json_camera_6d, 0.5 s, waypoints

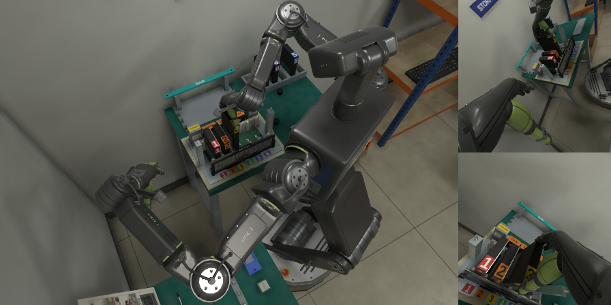R 2 -130 1175, 0 53 85, -47 -75 47, 96, tips 15 -9 124, 21 105 124, 4 104 125, -12 99 122, -28 105 101. L -224 109 956, 4 52 85, -19 84 -51, 96, tips 15 12 123, 21 -106 124, 4 -106 125, -13 -107 122, -28 -104 102. Base. Camera 1136, -2 -53 -85
{"right": {"position": [0.002, -0.130, 1.175], "rotation": [-0.885, 0.396, -0.244, -0.465, -0.748, 0.474], "gripper": 0.096, "thumb": [0.015, -0.009, 0.124], "index": [0.021, 0.105, 0.124], "middle": [0.004, 0.104, 0.125], "ring": [-0.012, 0.099, 0.122], "little": [-0.028, 0.105, 0.101]}, "left": {"position": [-0.224, 0.109, 0.956], "rotation": [0.981, 0.139, -0.133, -0.188, 0.841, -0.507], "gripper": 0.096, "thumb": [0.015, 0.012, 0.123], "index": [0.021, -0.106, 0.124], "middle": [0.004, -0.106, 0.125], "ring": [-0.013, -0.107, 0.122], "little": [-0.028, -0.104, 0.102]}, "base": [0.000, 0.000, 0.000]}

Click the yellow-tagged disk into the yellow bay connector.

{"right": {"position": [0.004, -0.109, 1.207], "rotation": [-0.888, 0.391, -0.243, -0.460, -0.746, 0.481], "gripper": 0.084, "thumb": [0.017, 0.034, 0.126], "index": [0.020, 0.077, 0.129], "middle": [0.004, 0.086, 0.126], "ring": [-0.012, 0.098, 0.122], "little": [-0.028, 0.105, 0.101]}, "left": {"position": [-0.224, 0.109, 0.956], "rotation": [0.981, 0.139, -0.132, -0.188, 0.841, -0.508], "gripper": 0.096, "thumb": [0.015, 0.012, 0.123], "index": [0.021, -0.106, 0.124], "middle": [0.004, -0.106, 0.125], "ring": [-0.013, -0.107, 0.122], "little": [-0.028, -0.104, 0.102]}, "base": [0.000, 0.000, 0.000]}
